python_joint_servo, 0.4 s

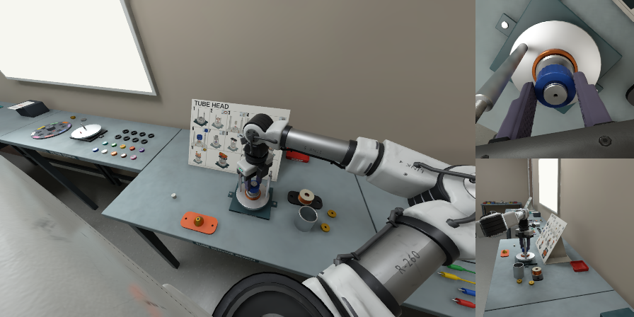R joints 41 106 -82 127 -73 87 22, 580 158 98, 0 0 -100, 90 -43 1, 41. Torso joints 596. Base. Camera 243 40 543, 65 35 -68, 47 -88 0
arm.servo_j([0.710, 1.850, -1.428, 2.208, -1.267, 1.520, 0.386])
arm.gripper.move(0.041)
torso.move(0.596)
base.move(0.000, 0.000, 0.000)

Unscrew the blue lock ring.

arm.servo_j([0.693, 1.749, -1.380, 2.210, -1.313, 1.620, -0.510])
arm.gripper.move(0.031)
